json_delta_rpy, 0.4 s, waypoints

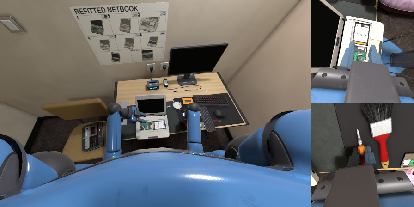R 389 -276 780, 0 0 -100, 17 -99 0, 15. L 372 44 930, -1 -70 -72, -100 2 0, 34. Base. Head -5 60. Camera 97 -5 1614, 49 -4 -87, -8 -100 0

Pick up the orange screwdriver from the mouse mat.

{"right": {"position": {"x": -2.6, "y": 37.7, "z": 33.4}, "rotation": {"roll": 6.8, "pitch": 2.1, "yaw": -15.6}, "grip": 0.00}, "left": {"position": {"x": -0.8, "y": -21.0, "z": -24.6}, "rotation": {"roll": 1.3, "pitch": -0.1, "yaw": 0.2}}}
